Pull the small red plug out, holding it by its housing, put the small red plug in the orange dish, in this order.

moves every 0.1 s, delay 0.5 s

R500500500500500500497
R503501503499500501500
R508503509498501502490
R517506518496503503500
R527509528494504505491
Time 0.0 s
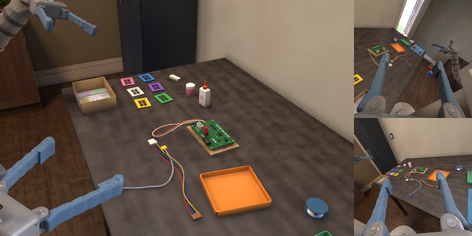C534 R464585348547516587586513451125e365621307 L428574474567519428435467431124e319613511

R536513538492506506500e534506499
R542515544491507508491e545507499
R545516549490508508500e552506500
R546516551489508509491e559504500
R546517553489508509500
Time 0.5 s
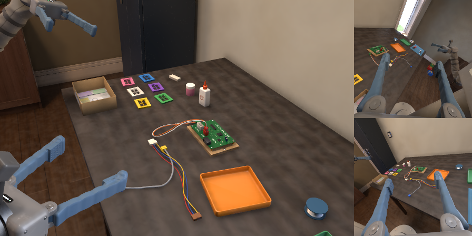C534 R468587352548520585585514449106e369622306 L428574474567519428435467431124e319613511

R544517554489509509492
R541518556488509509500
R538519558488509509491
R533518556488509509500e573484507
R527515552489508508500e577463483
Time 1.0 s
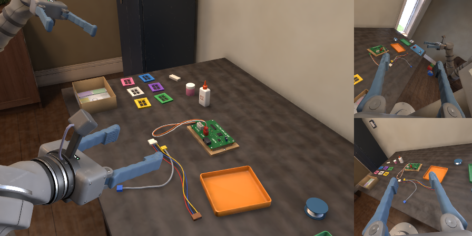C534 R485593371552537577578516440088e389624306 L428574474567519428435467431124e319613511

R522514547490507508491e585437460
R518514542491506507500e588416453
R516515537492506507500e585408464
R514516532493506507500e576411482
R515516531493506507493e568420502
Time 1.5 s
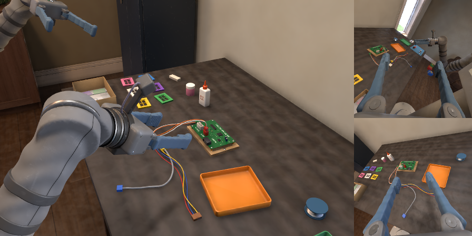C534 R499600393554554565569515430071e417619308 L428574474567519428435467431124e319613511

R517518535493506507500e563431523
R519519542492506507492e558446543
R521522550490507508500e552462561
R522524555489508509493e546473575
R523527558488508510500e540472584
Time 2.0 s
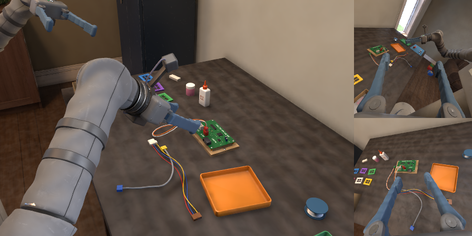C534 R505605410553566554562512423055e450588298 L428574474567519428435467431124e319613511

R523530558487509511497e535467588
R522531554487509511500e527463588
R521531548487509510500e518465585
R518527537489508508500e510474571
R514521526492506506500e504482554
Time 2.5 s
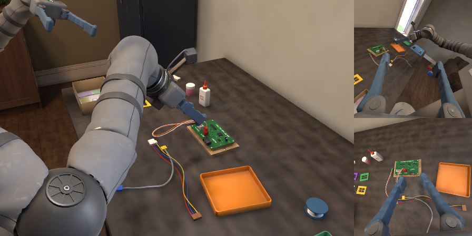C534 R513614429550577540553509416040e470572320 L428574474567519428435467431124e319613511

R509514516495504504500e501489534
hold
hold
hold
hold
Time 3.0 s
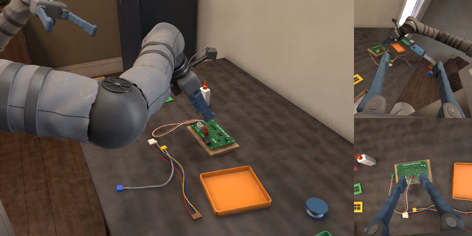C534 R521626446542588521543501410037e477561351 L428574474567519428435467431124e319613511

hold
R501507501500499500491
R502515501500499500483
R503522501
R503525500
R502523500
R502520500
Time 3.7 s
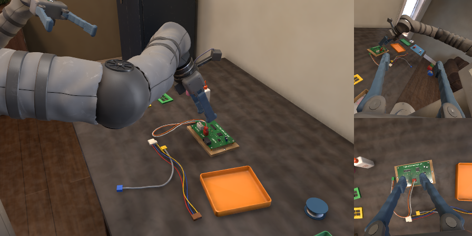C534 R522628448541589518541500409037e477559355 L428574474567519428435467431124e319613511

R501517500
R500514500
R500510500
hold
hold
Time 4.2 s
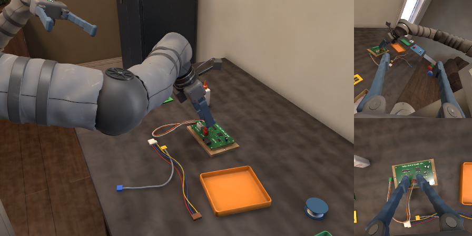C534 R523636448541589519542500409020e476564357 L428574474567519428435467431124e319613511

R500501500500500500481
R500500500
hold
hold
hold
